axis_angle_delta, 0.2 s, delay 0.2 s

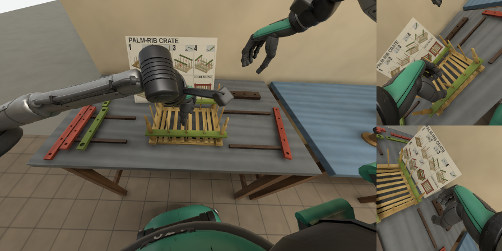R 491 -333 265, 0 0 -100, 94 34 0, 40, tips 14 19 124, 21 74 125, 4 74 125, -12 75 122, -28 77 109. L 401 -88 168, 2 -1 -100, -86 51 -2, 40, tips 15 -20 124, 21 -74 125, 4 -75 126, -13 -74 121, -28 -77 109. Base. Head -14 44. Camera 135 -20 464, 60 -17 -78, -23 -97 3

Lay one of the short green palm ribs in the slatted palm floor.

right position: 0.0 0.0 0.0; gripper: 4.0; thumb: 0.0 0.0 0.0; index: 0.0 0.0 0.0; middle: 0.0 0.0 0.0; ring: 0.0 0.0 0.0; little: 0.0 0.0 0.0
left position: 2.3 5.6 4.3; rotation: 0.01 0.03 -1.00 17.1; gripper: 4.0; thumb: 0.0 0.1 0.0; middle: 0.0 0.0 0.0; ring: 0.0 0.0 0.0; little: 0.0 0.0 0.0
base: 0.0 0.0 0.0
